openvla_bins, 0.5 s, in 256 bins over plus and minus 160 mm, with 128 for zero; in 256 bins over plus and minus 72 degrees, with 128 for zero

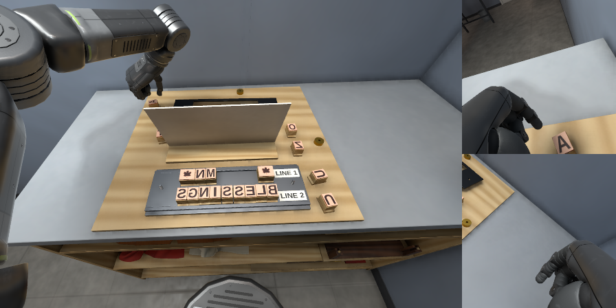R 440 -47 240, 2 63 78, -5 -78 63, 25, tips 15 19 124, 15 75 125, 7 43 74, -10 40 66, -22 39 59. L -256 -189 592, -7 42 90, 94 -27 20, 25, tips 15 -19 124, 15 -75 125, 7 -43 74, -10 -41 66, -21 -39 60. Base. Head 7 42. Camera 1271, -2 -63 -77

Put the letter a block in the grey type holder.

128 128 128 128 128 128 67 128 128 128 128 128 128 128 128 128 128 128 128 128 128 128 125 130 138 128 128 128 66 128 128 128 128 128 128 128 128 128 128 128 128 128 128 128 128 128 128 128 128
